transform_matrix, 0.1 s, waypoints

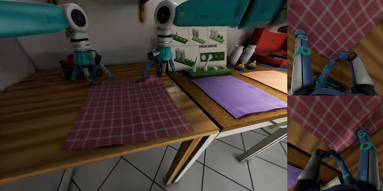R 557 -173 802, 5 0 -100, 100 -4 5, 0, tips 0 -7 121, 75 0 122, 0 4 119, -81 0 120. L 581 125 793, -1 0 -100, -100 4 1, 11, tips 0 14 123, 89 0 115, 0 -11 121, -88 0 115. Base. Head -11 37. Camera 163 -17 996, 78 -16 -61, -20 -98 0
right matrix: 0.039 0.998 0.049 0.557 0.999 -0.039 0.001 -0.173 0.002 0.049 -0.999 0.802; gripper: 0.000; thumb: 0.000 -0.007 0.121; index: 0.075 0.000 0.122; middle: 0.000 0.004 0.119; ring: -0.081 0.000 0.120
left matrix: -0.040 -0.999 -0.009 0.581 -0.999 0.040 -0.005 0.125 0.005 0.008 -1.000 0.793; gripper: 0.011; thumb: 0.000 0.014 0.123; index: 0.089 0.000 0.115; middle: 0.000 -0.011 0.121; ring: -0.088 0.000 0.115
base: 0.000 0.000 0.000
head: -0.200 0.649

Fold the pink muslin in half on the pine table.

right matrix: 0.039 0.998 0.045 0.557 0.999 -0.040 0.005 -0.173 0.007 0.044 -0.999 0.801; thumb: 0.000 0.001 0.116; middle: 0.000 -0.006 0.112; ring: -0.085 0.000 0.117
left matrix: -0.048 -0.998 -0.037 0.585 -0.999 0.048 -0.005 0.126 0.007 0.037 -0.999 0.779; gripper: 0.032; thumb: 0.000 0.023 0.123; index: 0.096 0.000 0.109; middle: 0.000 -0.023 0.123; ring: -0.094 0.000 0.111
head: -0.207 0.646
